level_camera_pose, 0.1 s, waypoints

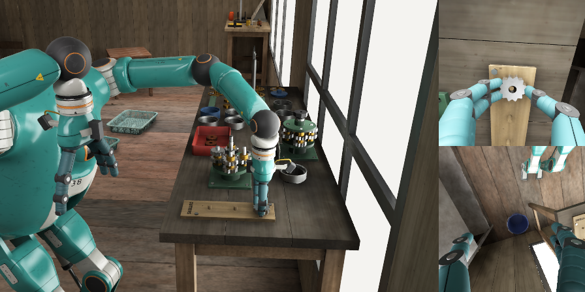R -241 386 684, 1 100 0, 33 -1 94, 126, tips 0 -75 146, 12 74 147, -12 74 147. L 116 607 975, 0 100 0, -5 0 -100, 35, tips 0 29 145, 12 -24 146, -12 -22 146. Base. Camera 633, 0 41 91, 100 -1 0
R440597421501600500533499594126t500500500i500500500m500500500 L529652494500600500495500400035t500500500i500500500m500500500 B500500500

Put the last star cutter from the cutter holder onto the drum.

R440596421500600500533500594126 L529639494500600500494500400020t500482495i500515496m500515496
